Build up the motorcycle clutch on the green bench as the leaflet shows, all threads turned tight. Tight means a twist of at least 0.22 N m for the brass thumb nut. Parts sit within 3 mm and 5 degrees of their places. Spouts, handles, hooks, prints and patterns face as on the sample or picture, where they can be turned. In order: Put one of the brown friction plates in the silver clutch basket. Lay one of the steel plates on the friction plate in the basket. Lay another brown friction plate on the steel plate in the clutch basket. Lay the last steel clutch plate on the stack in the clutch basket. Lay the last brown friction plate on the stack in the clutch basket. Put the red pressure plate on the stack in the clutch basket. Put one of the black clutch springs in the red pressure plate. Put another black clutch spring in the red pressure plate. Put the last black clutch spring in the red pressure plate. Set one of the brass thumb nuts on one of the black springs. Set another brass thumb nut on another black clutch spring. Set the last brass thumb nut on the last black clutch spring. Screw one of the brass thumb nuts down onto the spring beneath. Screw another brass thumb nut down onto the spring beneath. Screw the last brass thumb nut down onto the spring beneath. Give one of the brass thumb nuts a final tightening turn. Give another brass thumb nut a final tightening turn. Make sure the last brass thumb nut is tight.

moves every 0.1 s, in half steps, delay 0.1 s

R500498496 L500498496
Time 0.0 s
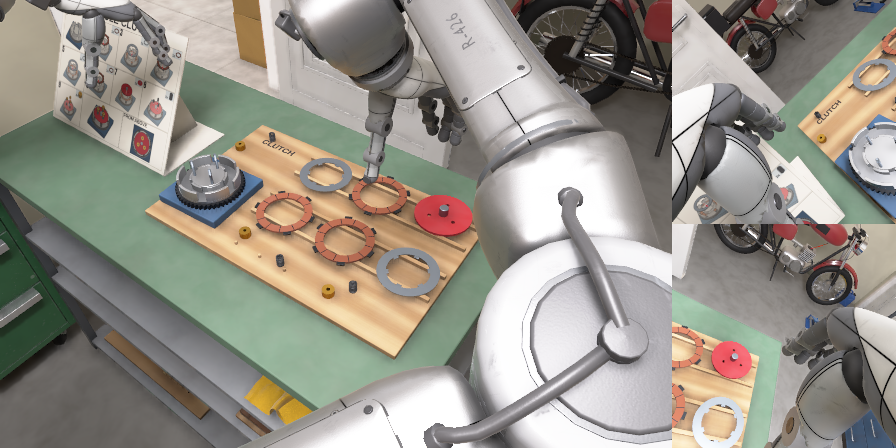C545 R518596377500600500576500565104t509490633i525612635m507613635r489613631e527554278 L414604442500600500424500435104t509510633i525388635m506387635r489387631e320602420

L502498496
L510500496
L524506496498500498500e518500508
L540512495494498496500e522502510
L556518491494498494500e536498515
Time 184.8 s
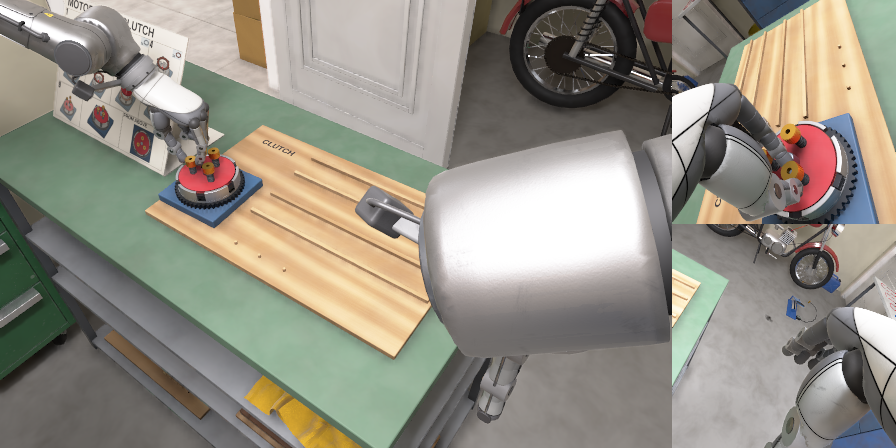C545 R537589304500600500576500565104t509490633i525612635m507613635r489613631e518550201 L433642433500600501406499533005t516463633i517434636m507451568r489453560e335552424

L498498496498586500500t499491497
L496498496498590502500t500493498i502513496
L496498496496564502500t500498499i501504499
L496498498496524502500t500499500i500499500
L496498498500466502500t500501500
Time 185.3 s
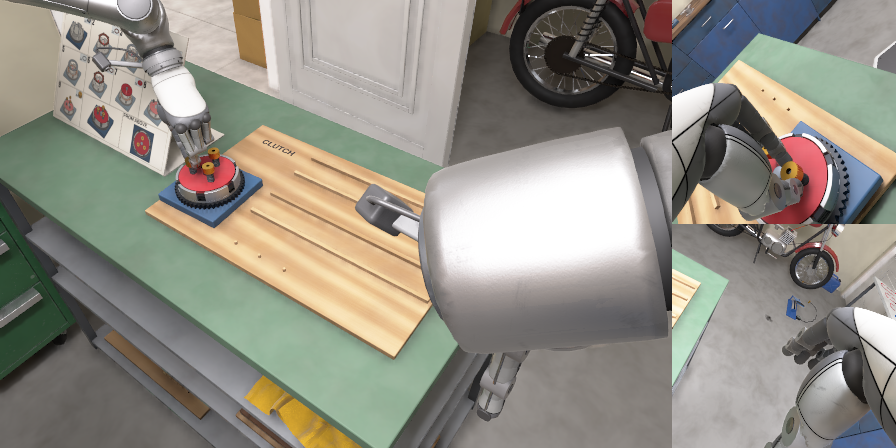C545 R537589304500600500576500565104t509490633i525612635m507613635r489613631e518550201 L433642432501600500445501583006t516464633i516433636m507451568r489453560e345559428

L496498500500422502500e452472483
L496498500500408500500t500501500i500500499
L498500500502410500500t500503500i500498500
L500498500502420498500t500502500e468464479
L500496500500434496500
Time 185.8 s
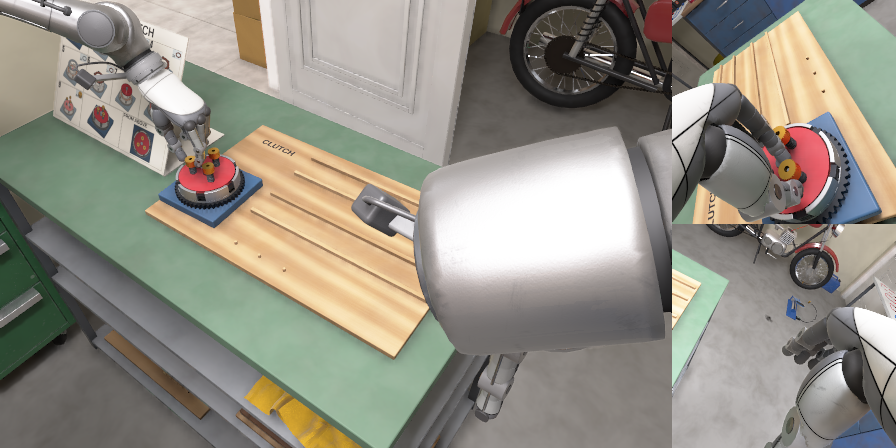C545 R536589304500600500576500565104t509490633i525612635m507613635r489613631e518551201 L432642433498600501405498530010t516466633i516429636m507451568r489453560e333550423

L500496496500444496500
L500498494500444498500t500501500m500502504r500502505
L498498494500438498500t500502501m500503505r500503507
L498498496500430498500t500503501m500501508r500503507
L500498498500422498500r500501506e506526510
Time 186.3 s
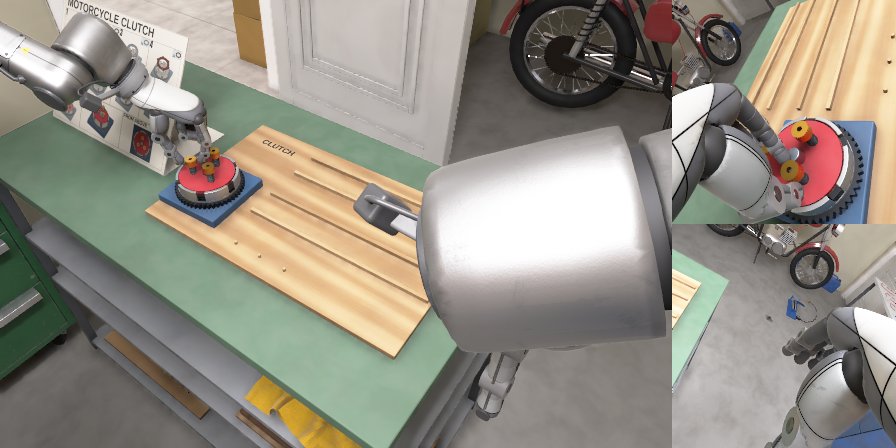C545 R536589304500600500576500565104t509490633i525612635m507613635r489613631e518551201 L432642432498600500403498474011t516468634i516428636m507454572r489455566e328554422

L502498500502410498500i500501499m500500504r500501504
L502498500502400498500m500500502r500500503e554514523
L500498498502398498500m499500502
L500498498502398500500m499500502
L500498496500398502500m500500502e608504524
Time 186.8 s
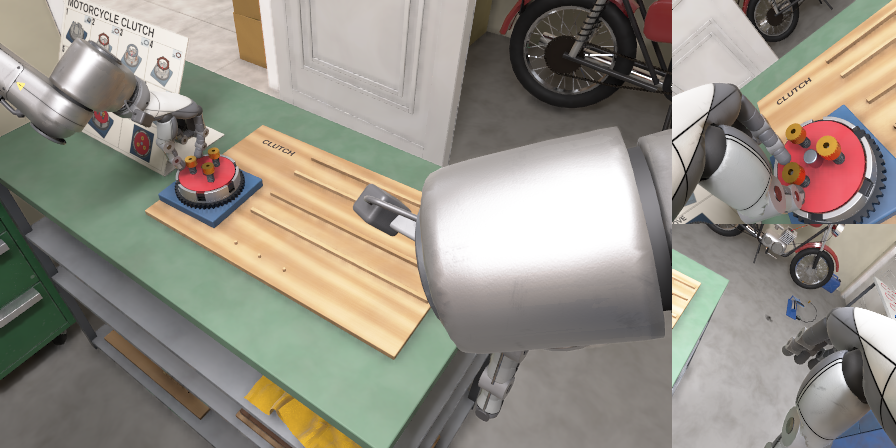C545 R537589304500600500576500565104t509490633i525612635m507613635r489613631e519551201 L432642432501600499458500409012t515469634i516429635m507454578r489456571e341559427

L500498496500398502500m500499502
L500498498500398504500e612498510
L500498498500396504500
L500498496500396504500
L498498496500408504500t501497500i500501500e576502497
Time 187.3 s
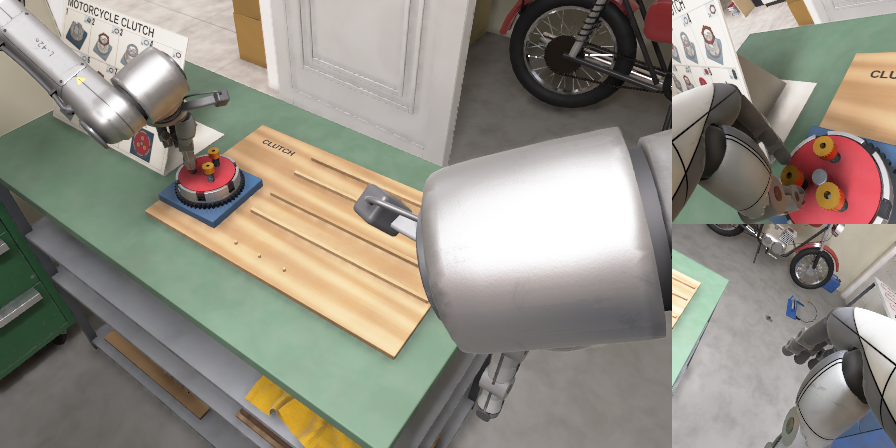C545 R537589304500600500576500565104t509490633i525612635m507613635r489613631e518550201 L432642432502600500551499414013t515470634i516429635m507453580r489456571e366559430

L498498496500444504500t501495500i500504500
L500496496498476502500t500497500
Lt500500499i500504500
Li500504500
Lt500501500i500504501
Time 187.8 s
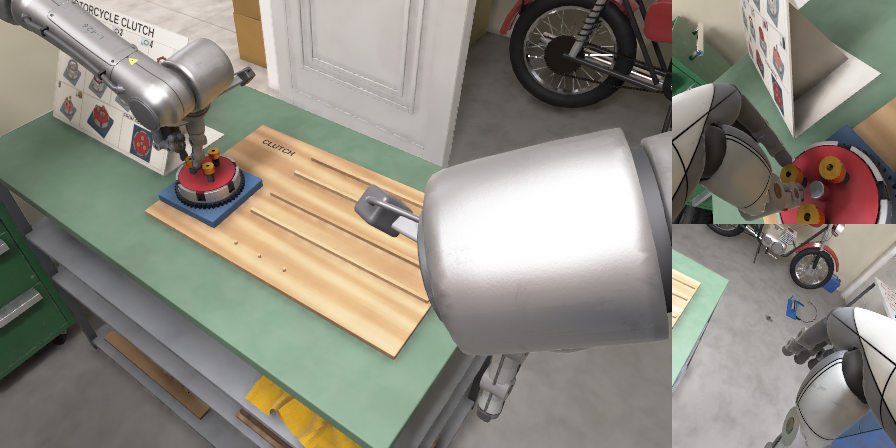C545 R536589304500600500576500565104t509490633i525612635m507613635r489613631e518550201 L432641432500600500578500437009t515468634i517433635m507453580r489456571e372559429

Li501504500
L498500500500512500500t500497500i500503499
L498500500500550500500t501490497i502509496m500500498r500500498
L498500500500582500500t501484495i502515494m500500496r500500497
L496498500500596498500t501484495i503516494r500500497e434498499
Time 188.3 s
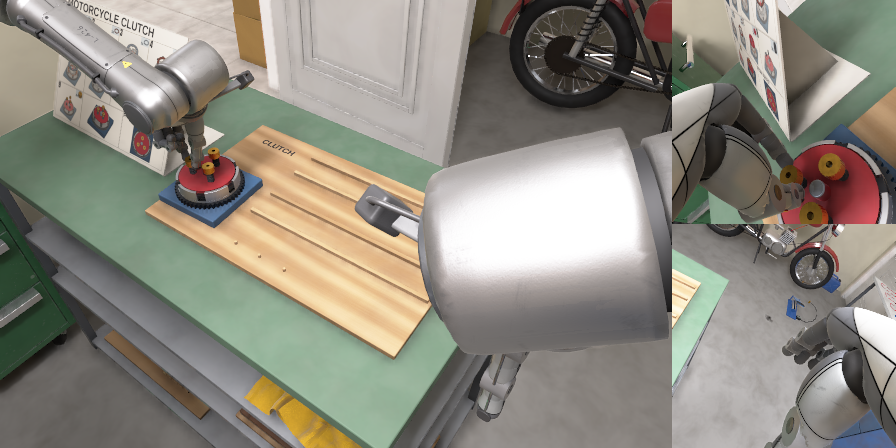C545 R537589304500600500576500566104t509490633i525612635m507613635r489613631e518550201 L432642432499600499560500420007t516467634i517436635m507453579r489456570e366559430

L496498500500598498500t501485495m500500497r500500497
L498498500500598498500t501485496m500500497r500500497
R498498500 L498498500500600498500t501486496m500500497r500500497e402498488
L496498500500600498500t501486496i503516494m500500497r500500497
L496498500498600498500t501486496m500500497r500499497
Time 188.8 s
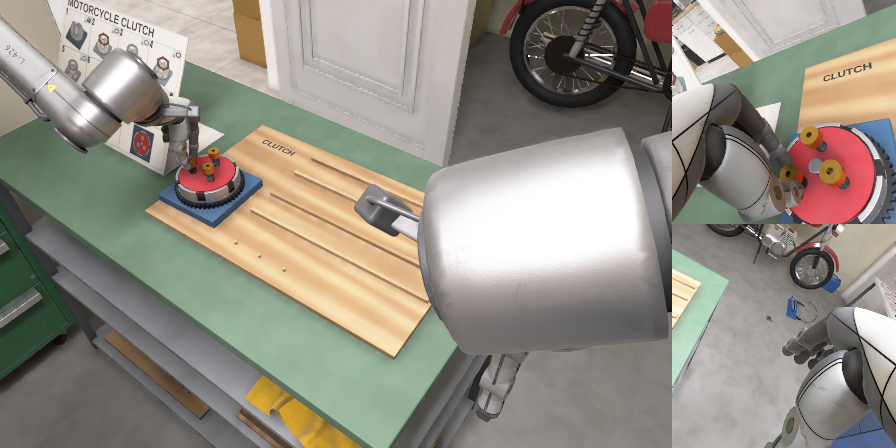C545 R537589304500600500576500565104t509490633i525612635m507613635r489613631e518550201 L433642432499600500473500404005t516466634i517436635m507452574r489456565e343558428

L496498500498600498500t501486496m500500497r500499497
L496498500498598496500t500486496m500500497r500499497e434484475
L496498500498594496500t500487496m500500497r500499498
L496498500498590498500t500487496m500500497
L496500502498576498500t500488496m500499498r499498499
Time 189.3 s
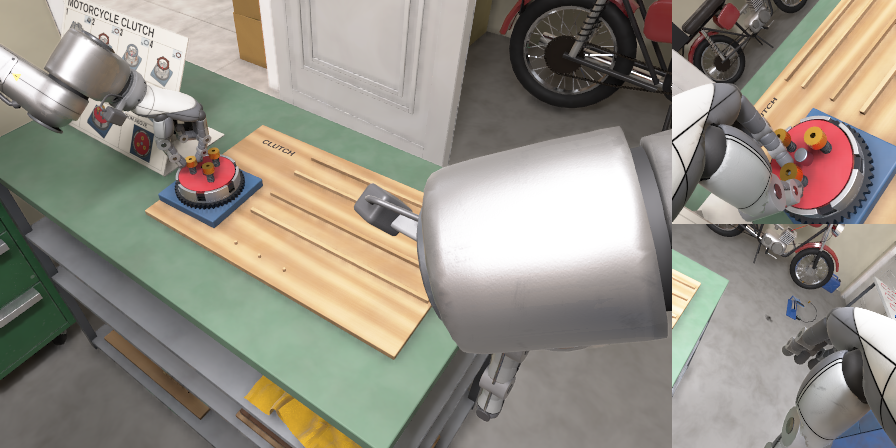C545 R537589304500600500576500565104t509490633i525612635m507613635r489613631e518550201 L433642432499600500408499460005t516464633i517434635m507452569r489455561e328554422

L498498502498562498500t500489497
L498498502498554500500t500489497
L498498498498544500500t500489497i503518494
L498498496500526500500t500490497
L498498496t500489497
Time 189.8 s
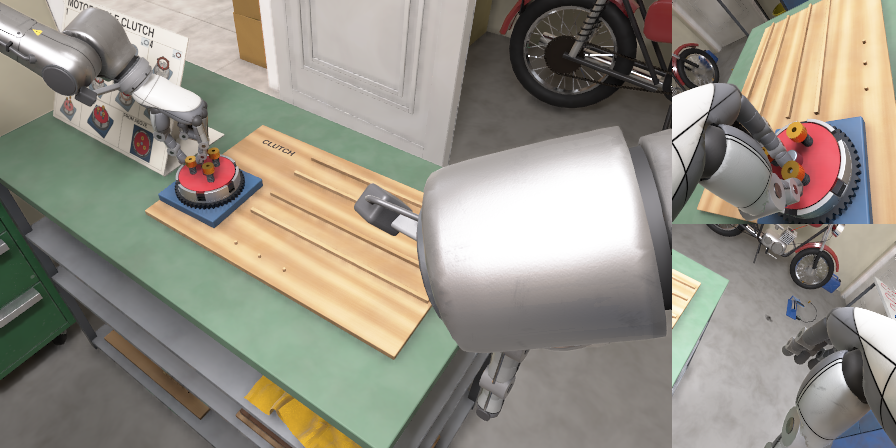C545 R537589304500600500576500565104t509490633i525612635m507613635r489613631e518550201 L433642432500600499400500510005t516464633i517434635m507451568r488453560e333548422

L498498498500502500500t499489497i503520493
Lt499489497
Lt499489496
L498498498500506500500t499489496
L498500498500518500500t499489496
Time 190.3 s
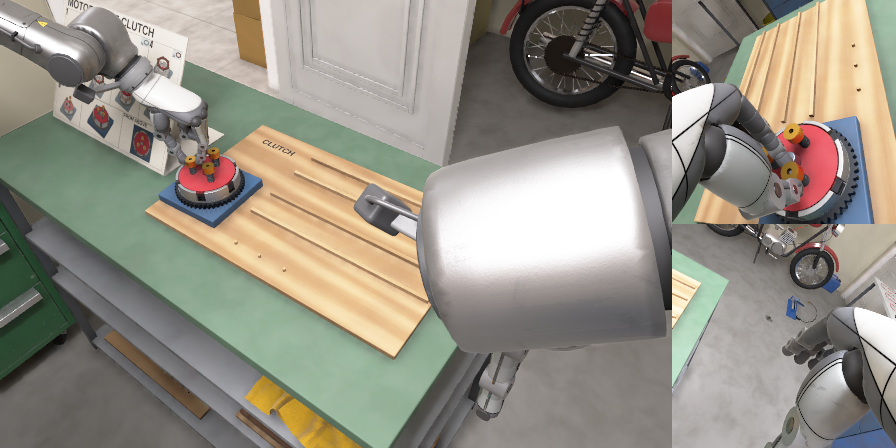C545 R537589304500600500576500565104t509490633i525612635m507613635r489613631e518550201 L433642432500600500401500512005t516464633i517434636m507451568r488453560e333548422

L498498496500526500500t499489497
Lt499489496i503519493
Lt499489496
L498498496t499489496
Lt499489497
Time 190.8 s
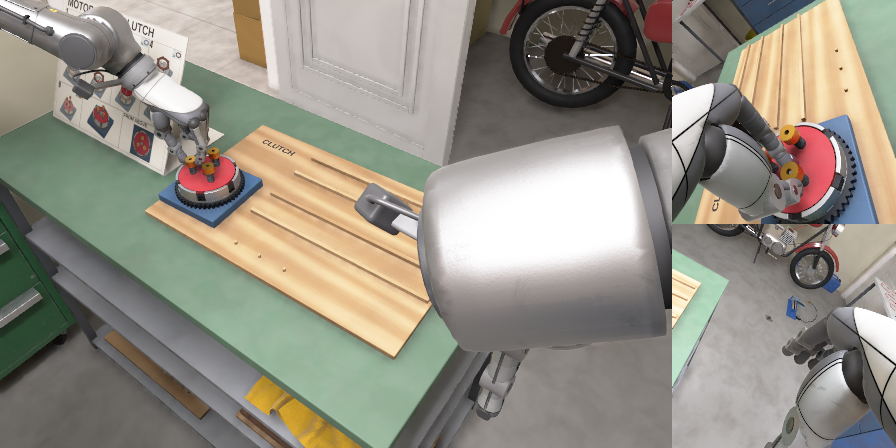C545 R537589304500600500576500565104t509490633i525612635m507613635r489613631e518550201 L433642432500600499403501524005t516464633i517434635m507451568r488453560e334548423

Lt499493498i502512496
Lt500499500i500502500
Lt500501500i500499500
hold
Lt500501500i500500499
Lt500501500i500499500
Lt500503500i500497500
hold
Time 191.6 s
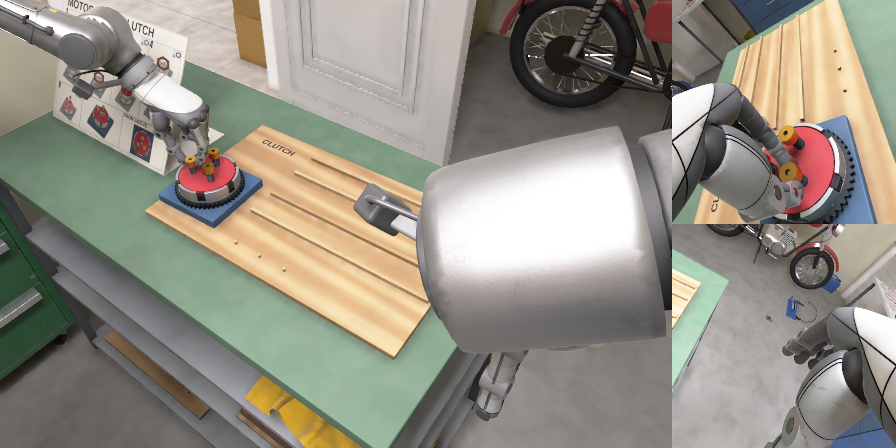C545 R537589304500600500576500565104t509490633i525612635m507613635r489613631e518550201 L433642432500600499403500524009t516466633i516432636m507451568r488453560e334548423

Lm500500501r500501501
Li500499500m500502504r500502505
L500494500500496500500t500501501m500503506r500501505
L498482500500486500500m500500506r501501506
L498474498502472502500t500501501m500500504r501501506
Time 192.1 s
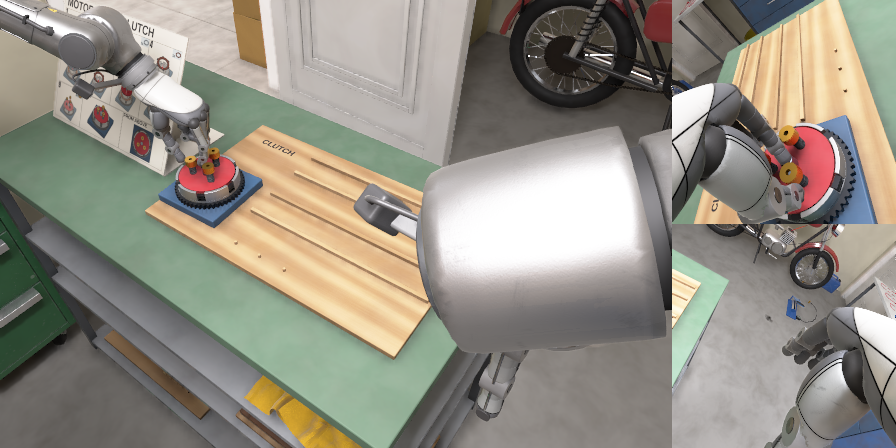C545 R537589304500600500576500565104t509490633i525612635m507613635r489613631e518550201 L433641432500600499402500522012t515469634i516429636m507454572r488454565e333548422

L498476498502456500500t500501500
L500480496500446500500m500500502r500501504
L500484496500442500500m500500502r500501502
L504486494500432500500m500500502
L510486492500422498500m500500502
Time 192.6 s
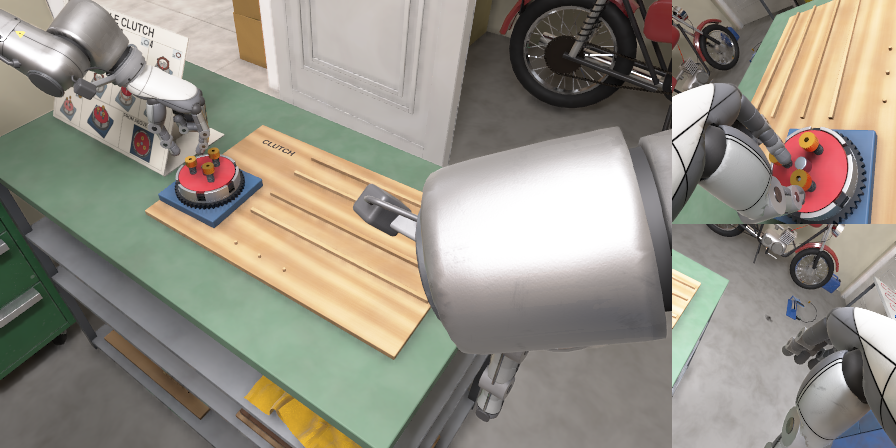C545 R536589304500600500576500565104t509490633i525612635m507613635r489613631e519550201 L433636432498600500403498477013t515470634i517429636m507453576r489456571e328549421

L518488488502414498500m500500502
L522494486502406498500m499500502e571508527
L522498484502402498500m499500502e597504530
L522498482502402500500e620498526
L520502482500402502500e636494519
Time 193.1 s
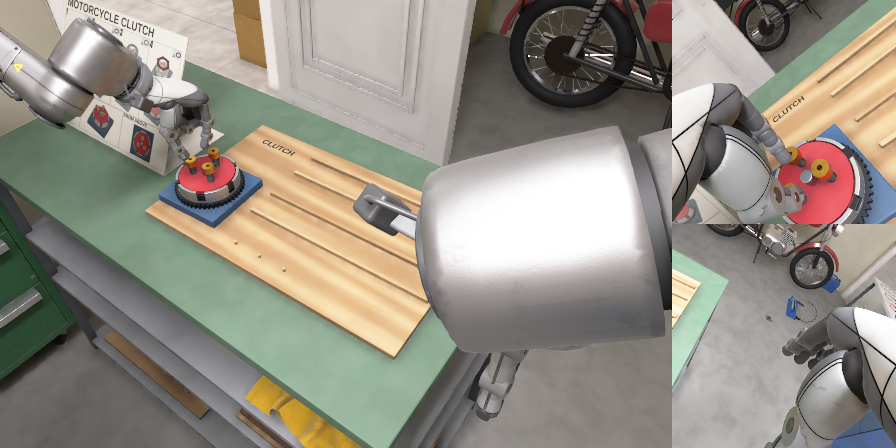C545 R537589304500600500576500565104t509490633i525612635m507613635r489613631e519551201 L438634429501600499453500412013t515470634i517428636m506454579r489457571e346552427

L520506484500402502500e638494511
L514514488500402502500e630500502
L504520492500404504500
L500524496500424504500
L498524498500454504500
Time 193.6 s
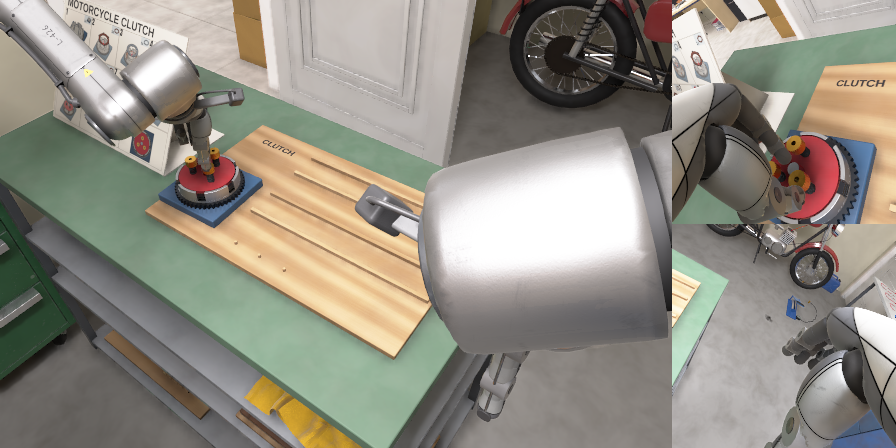C545 R537589304500600500576500565104t509490633i525612635m507613635r489613631e518550201 L442638426501600500539499408013t515470634i517428636m506454579r489457571e375552428

L496516498500480502500
L496506498500494502500
hold
L498500500500500500500
Li500501500
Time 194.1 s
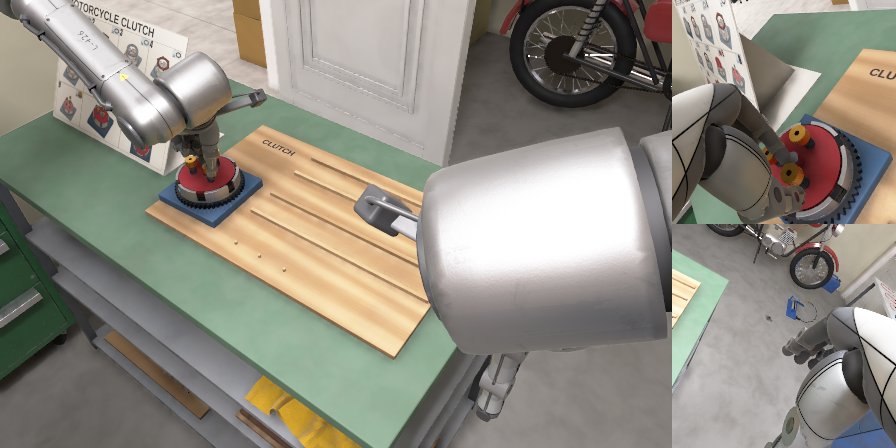C545 R537589304500600500576500565104t509490633i525612635m507613635r489613631e518550201 L441641426500600500552500414013t515470634i517428636m506454579r489457571e378554428

Lt501497500i500505500
Lt501496500i500506500
Lt501496500i500506499
Lt501496500i501507499
Li500502499
L500498498t500497499i500505499
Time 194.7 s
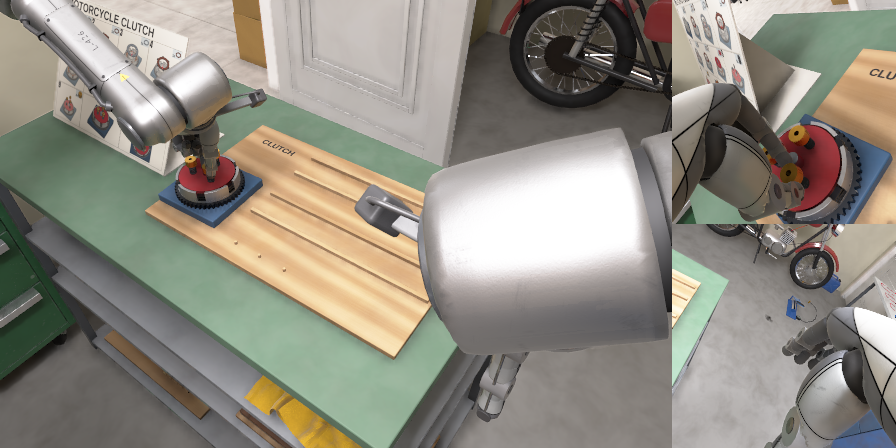C545 R537589304500600500576500565104t509490633i525612635m507613635r489613631e518550201 L441641426500600500552500414006t516466634i517434636m506453580r489457571e378554428

Lt501490497i502512496m500500498r500500498
Lt501483494i503519493m500500496r500500497
L498498500500528500500t501482494i503521492r500500497
L498498502500570498500t501482494i503521492m500500497r500500497e444500507
L498498502500598498500t501483494m500500497r500500497
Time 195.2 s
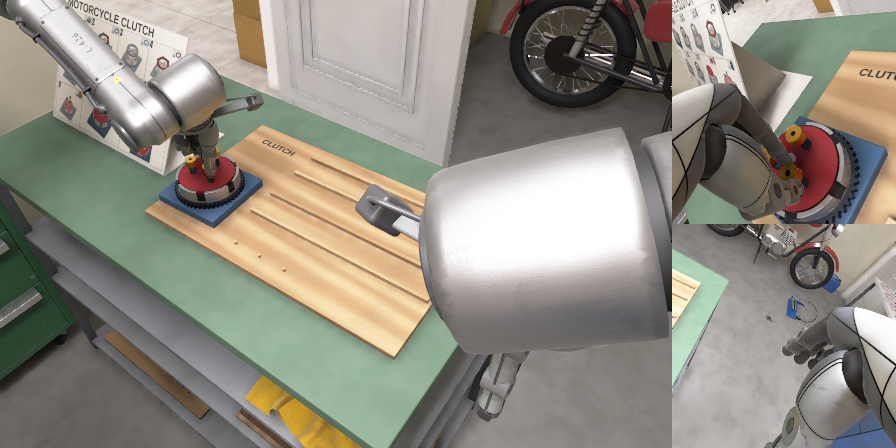C545 R537589304500600500576500566104t509490633i525612635m507613635r489613631e518550201 L442641426500600500529500404004t516465634i517436635m506453576r489457568e372554428

L498498502500606498500t501482494i503519493m500500497r500500497e402502504
L498498502500608498500t501481494m500500497r500500497
L498498500500608498500t501481494m500500497r500499497
L498498500500608498500t501481493m500500497r500499497e402500484
L498498500498608498500t501481494m500500497r500499497
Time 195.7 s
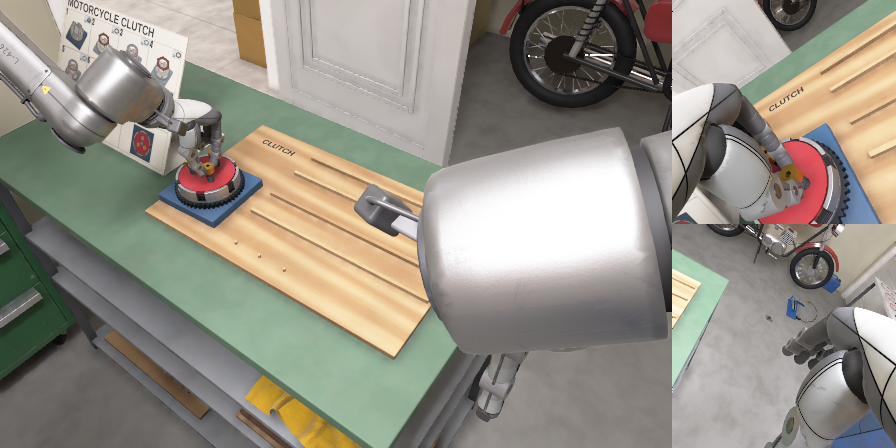C545 R536589304500600500576500565104t509490633i525612635m507613635r489613631e518550201 L442641426499600500436500423005t516465634i517436635m507453572r489456563e346554427

L498498500498606498500t501481494m500500497r500499498
L496500500498600498500t501481494m500499497e472472485
L498500500498584498500t501481494r500498499
L498498500498558498500t501482494
L498498500498538498500t501482494
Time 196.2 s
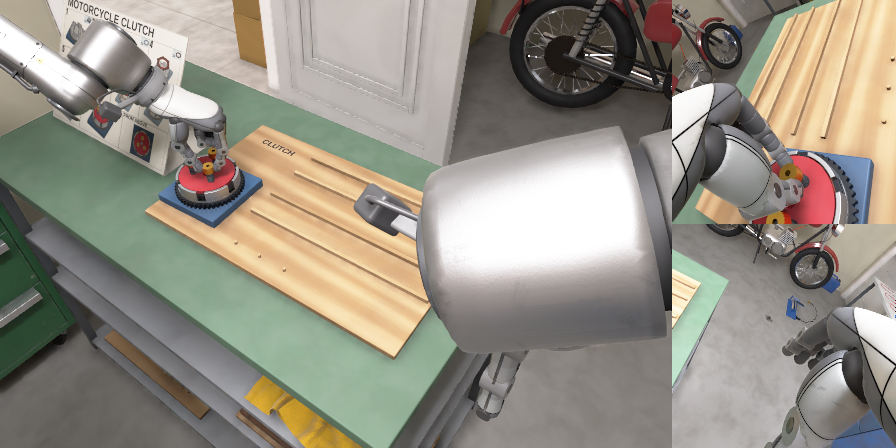C545 R537589304500600500576500565104t509490633i525612635m507613635r489613631e519551201 L442641426500600500400500495005t516465634i517435635m507452568r489454560e340546424

L498500500498530500500t501482494
L498498502500528500500t501482494
L498498504502526500500t501482494
L498498502502526500500t501482494
L500500500502532502500t501482494
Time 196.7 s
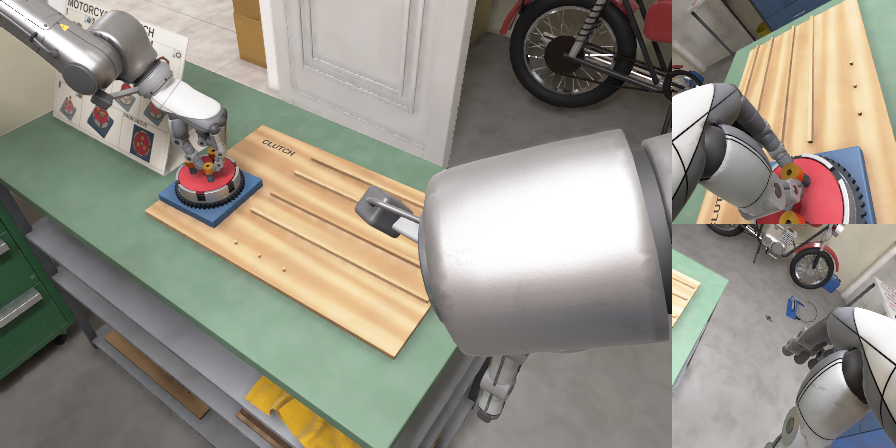C545 R537589304500600500576500565104t509490633i525612635m507613635r489613631e519551201 L442641426501600500402501521005t516465634i517435635m507452568r489453560e348538422

L498500502500548502500t501482494
L498498502500568502500t501482494e508564524
L498498500498572500500t500488497i502513496
L498498498498552500500t500498499i501504499
L498498500498516500500t500501500i500500499
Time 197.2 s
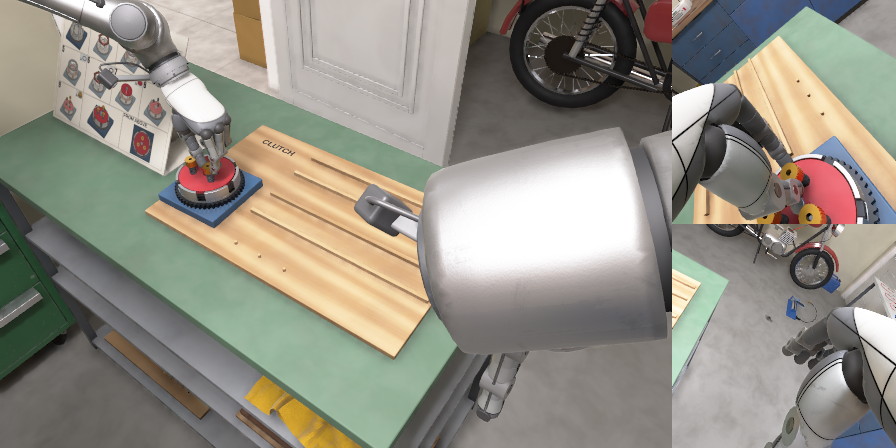C545 R537589304500600500576500565104t509490633i525612635m507613635r489613631e518551201 L442641426501600500425500566006t516465634i517435636m507452568r489453560e349551427

L498498502500466502500t500501500i500499500e490482494
L496500502502430502500
L498498500502436500500t500501500i499500500e488450482
L498498498500458498500t499504500i499498500
L500500500500472498500i499497499
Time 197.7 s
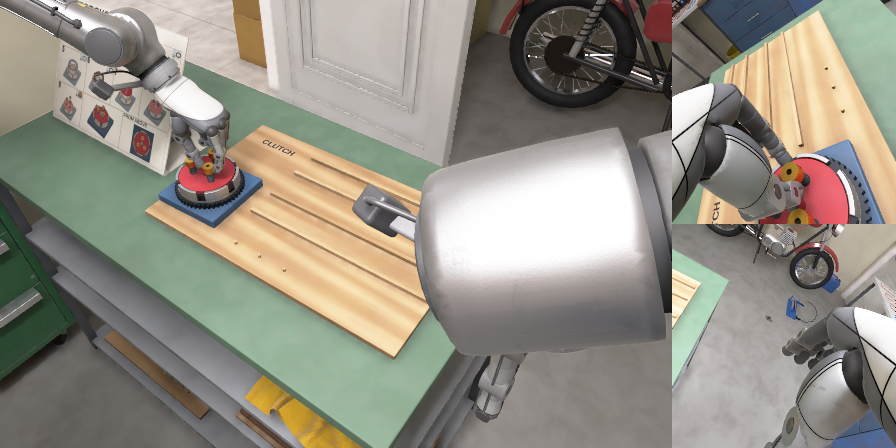C545 R536589304500600500576500565104t509490633i525612635m507613635r489613631e518550201 L442641426500600500405500530009t516467634i516432636m507452568r489453560e347542424

L498500500500476498500t500502500e522458486
L496498502502476500500i500498500m500500502r500502504e524458486
L498496498502476500500m500501508r500503507
L498498492498476500500m500501506r500503507
L496500494498476500500t500501500m500503506r500501506
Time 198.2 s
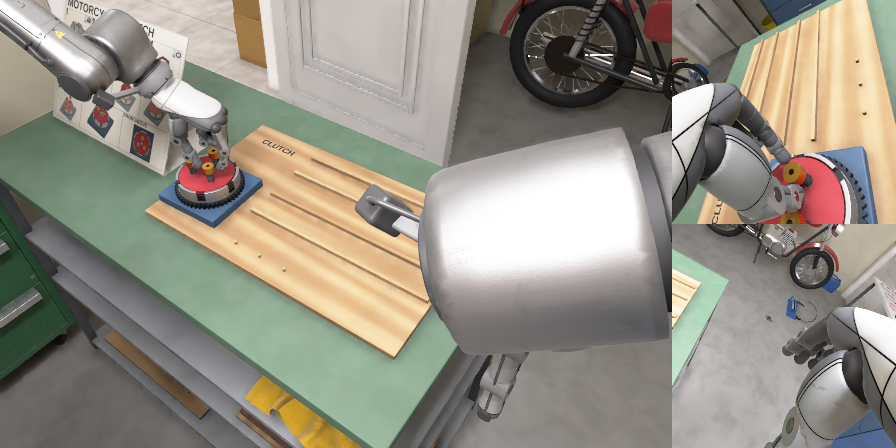C545 R537589304500600500576500565104t509490633i525612635m507613635r489613631e518550201 L442641426500600500400500508012t515469634i516428636m507453574r489456567e347538422

L496500500500470500500m500502504r500500504
L498500502500448500500m500501504r500500503
L498498500502426498500
L498496502502410498500
L500496500500400498500m500499502e540524515
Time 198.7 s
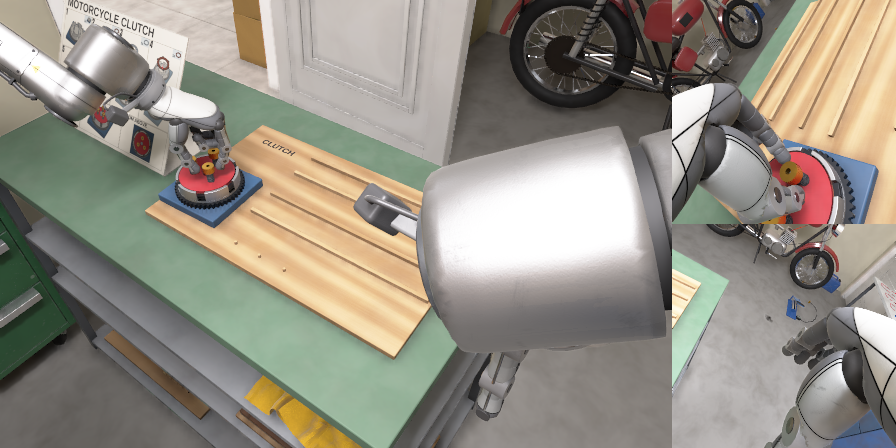C545 R536589304500600500576500565104t509490633i525612635m507613635r489613631e518550201 L441641427499600500411499454012t515470634i516428636m507455578r489457571e338553425

L502498498500394498500
L502498498502394500500e594504518
L500500498502394502500m500499501
L500498496502392502500e618496508
L498500496500392502500
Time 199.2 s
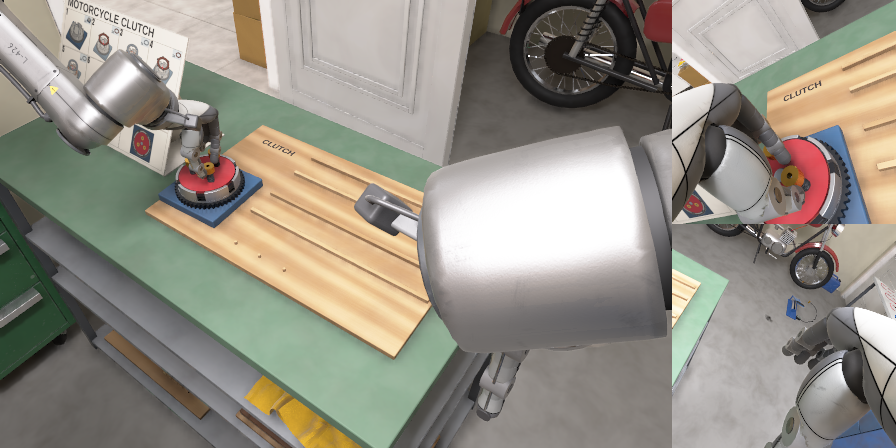C545 R537589304500600500576500565104t509490633i525612635m507613635r489613631e519550201 L442641427502600499490499401012t515470634i517430635m507454580r489457571e361554429

L498500496500394504500e610494494
L498498496500416504500
L498496496500448504500
L496498498500470504500
L498500498500476502500
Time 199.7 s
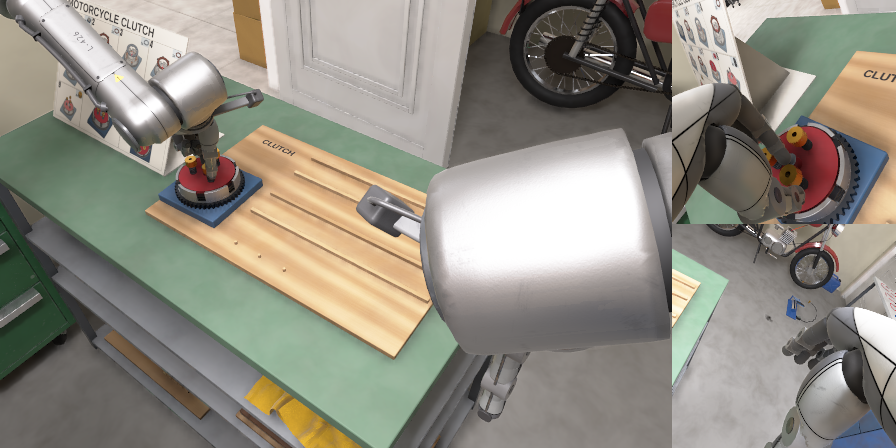C545 R537589304500600500576500565104t509490633i525612635m507613635r489613631e518550201 L441641426501600500552500415013t515470634i516429636m507453580r489457571e377554428

L498500498500478502500
L500500500500478500500
L498498500500476500500
L498498498500476500500
L504500494500480500500e500574514
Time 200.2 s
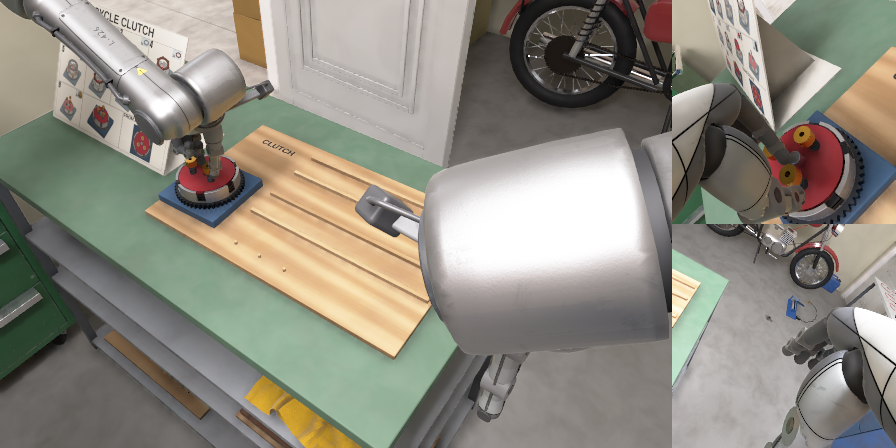C545 R537589304500600500576500565104t509490633i525612635m507613635r489613631e518550201 L442641426501600500570500428013t515470634i516429636m507453580r489457571e382554427

L500500500498482500500t500498500i500504500e480624524
L492502508498486500500t501496501i500501500e480606516
L492500506500492500500e490554506
Lt501496500e502520500
Lt500498499i500503499
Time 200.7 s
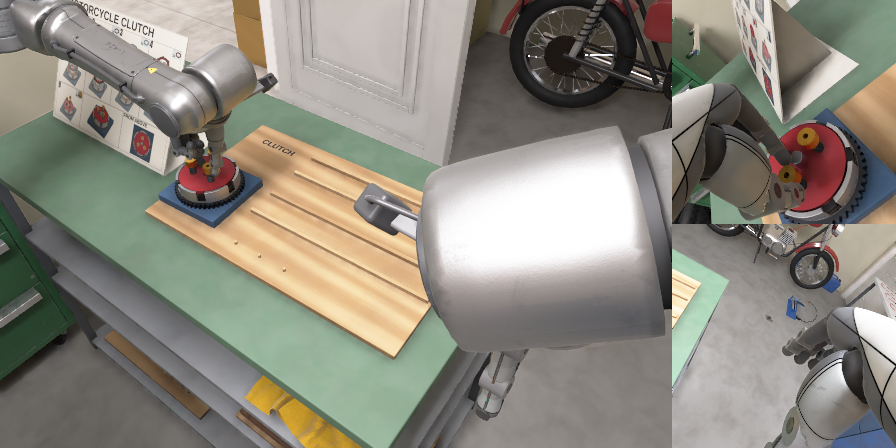C545 R537589304500600500576500565104t509490633i525612635m507613635r489613631e518551201 L442641427500600500577499436010t516467635i517430636m507453580r489457571e378574430

Lt501492498i501509498m500500499r500500499
Lt501486495i502516495m500500496r500500497
Lt501483495i502516495
L498498500500506500500t501483494m500500496r500500497
L498498500500540500500t502481494i503515495m500500497r500500497e488460500
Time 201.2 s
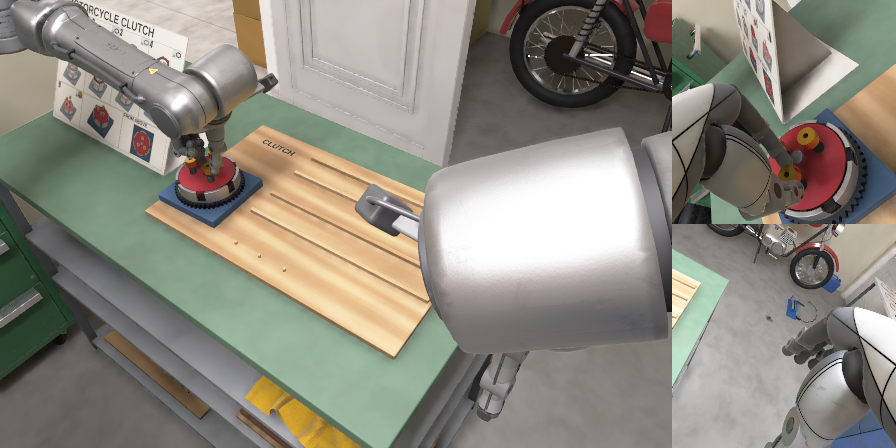C545 R537589304500600500576500565104t509490633i525612635m507613635r489613631e518551201 L442641427500600500576500435005t516465634i517435634m507453576r489457568e378574430

L496498500500580500500t502481494m500500497r500500497e462440501
L496498500500600500500t502481494m500500497r500500497
L496498502500606498500t502481493m500500497r500499497
L496500502500608498500t502481493m500500497r500499497
L496498502500608498500t502481493m500500497r500499497
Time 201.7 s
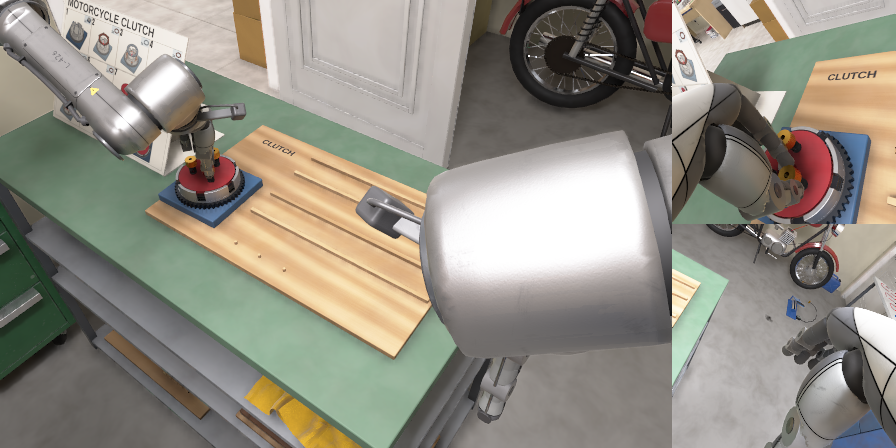C545 R537589304500600500576500565104t509490633i525612635m507613635r489613631e518551201 L442641426499600500499500400005t516465634i518436635m507453571r489456563e361566431

L496498502500606498500t502481494m500500497
L496498504500606498500t502481494m500499498r500499498
L496498504498606498500t502481494m500499498e410480478
L496498504498606496500t502481494m500499499r499498499
L496498504498598496500t502480493
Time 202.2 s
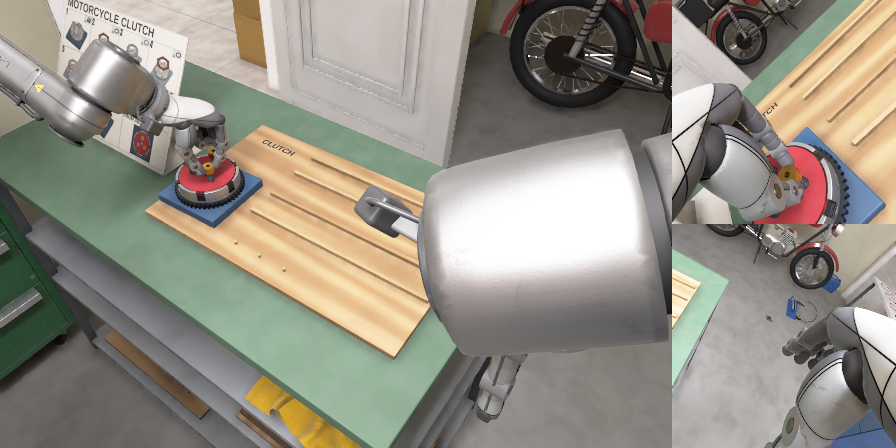C545 R537589304500600500576500565104t509490633i525612635m507613635r489613631e518551201 L442641426499600499416499446005t516465634i518436635m507452568r489454560e337562427

L496500504498590498500t502481493
L496500506500582498500t502481493i501515494e506458494
L498498506500572498500t502482494
L500498508500564498500
L500498508500562498500e528506509
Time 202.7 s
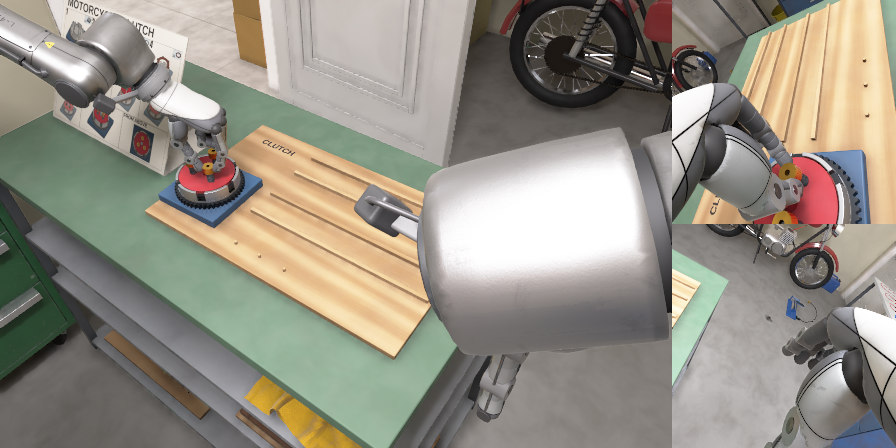C545 R537589304500600500576500565104t509490633i525612635m507613635r489613631e519550201 L442641426500600500401500516005t516464633i517434635m507452568r488453560e338553425

L500498506500570500500e524544516
L500498504498580500500
L500498502498572500500t501492498i501509498
L502496502498546498500t500501500i500501500
L502496502500500500500t500501500i500501500
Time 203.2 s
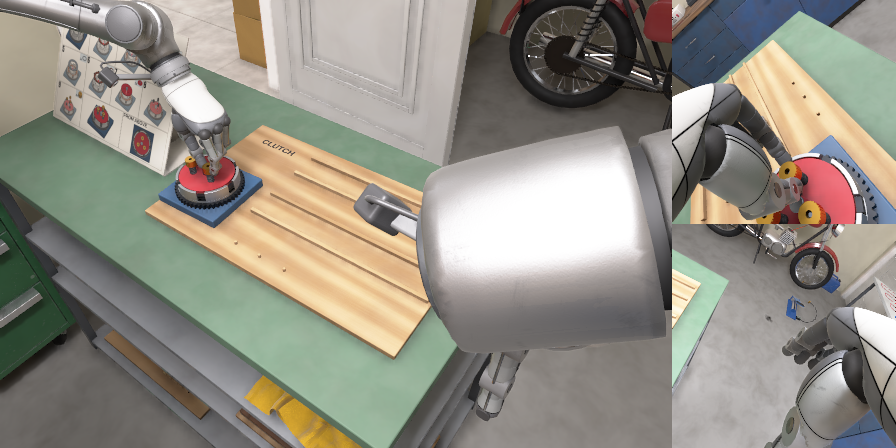C545 R537589304500600500576500566104t509490633i525612635m507613635r489613631e519550201 L441641426501600499427501568005t516464634i517433635m507452568r488453560e345562429

L500500504502448502500t500501500i500500499
L498500504502418502500t500501500i500500499e460462483
L498498500500420498500t500502500
L498496498500430498500i500499500
L498496496500434498500t500502500e478500494
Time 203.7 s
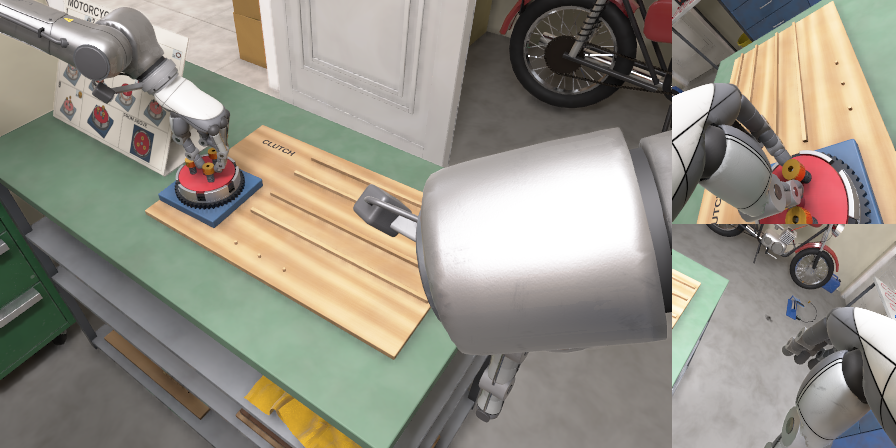C545 R537589304500600500576500565104t509490633i525612635m507613635r489613631e518551201 L442641427499600500401499516008t516466634i517431635m507452568r488453560e337556426

L498498496500430498500
L500498496500426498500t500502500m500500502r500502504
L500500498500420498500t500502500m500501508r500501505
L500498498500408498500t500502501i500499501m500501506r500501506
L500498498502398498500m500503506r501501506e554528519
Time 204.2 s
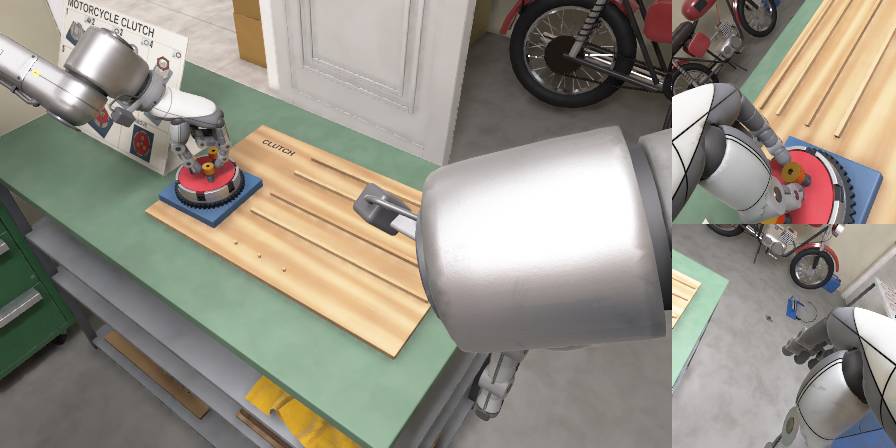C545 R536589304500600500576500565104t509490633i525612635m507613635r489613631e518550201 L441641427500600498416499446011t515469634i517430635m507453574r489455565e336563427

L500498498502394500500m499502504r501501505
L500498498502392502500t500501500r501502504
L500500498500394502500m500500502r500501503e612516516
L500498498500394502500m500499502
L498498498502392504500i499499500
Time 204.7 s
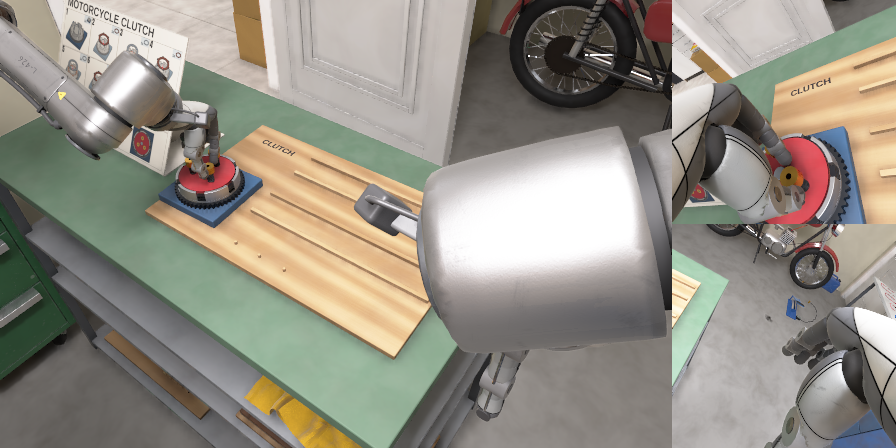C545 R537589304500600500576500565104t509490633i525612635m507613635r489613631e519550201 L442641427502600499500499400011t515470634i517431636m507455578r489457571e359567431

L496500496500392506500e610500496
L498500496498394506500i499498500m500499501e606456486
L500498494500406504500t500497500i500503500m500499501e590450482
L502496492500442504500t501495500i501506500m500499501e542526497
L496496498498474502500e502586508
